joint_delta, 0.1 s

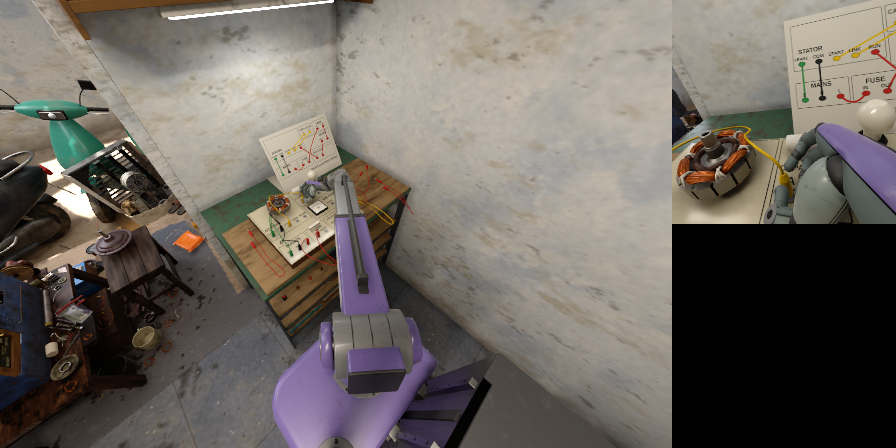R joints 39 78 214 58 -71 -28, 712 -289 928, 10 73 -67, 99 -17 -3, 4, tips 17 31 104, 18 65 105, 6 36 87, -8 32 79, -19 34 73. Torso joints 697. Base. Head -42 50. Camera 14 118 1673, 48 -43 -76, -67 -74 0

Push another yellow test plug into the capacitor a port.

R502498497518504484499t500500500i500500500m500500500r500500499l501499498 B500500500
